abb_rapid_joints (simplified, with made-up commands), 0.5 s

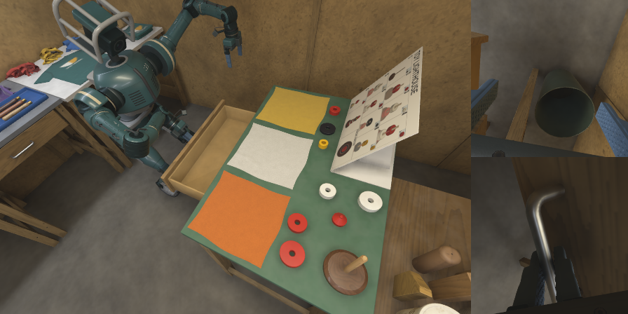R joints 89 15 -118 134 -148 99 36, 364 -48 694, 71 -1 -70, 70 0 71, 12. L joints -21 118 30 101 117 -91 24, 404 394 903, 0 0 -100, 0 100 0, 110. Torso joints 184. Base. Camera 983 -551 1506, -37 49 -79, 88 46 -13
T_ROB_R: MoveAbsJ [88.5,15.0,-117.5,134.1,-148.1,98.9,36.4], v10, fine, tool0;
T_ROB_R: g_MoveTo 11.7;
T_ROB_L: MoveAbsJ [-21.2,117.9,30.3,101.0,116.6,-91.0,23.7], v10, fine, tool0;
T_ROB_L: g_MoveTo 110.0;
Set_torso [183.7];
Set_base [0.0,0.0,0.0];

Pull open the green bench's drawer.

T_ROB_R: MoveAbsJ [88.3,14.9,-117.4,134.1,-148.1,98.6,36.7], v10, fine, tool0;
T_ROB_R: g_MoveTo 31.7;
T_ROB_L: MoveAbsJ [-21.2,117.8,30.2,101.0,116.6,-91.0,23.6], v10, fine, tool0;
Set_base [-0.1,0.0,0.0];
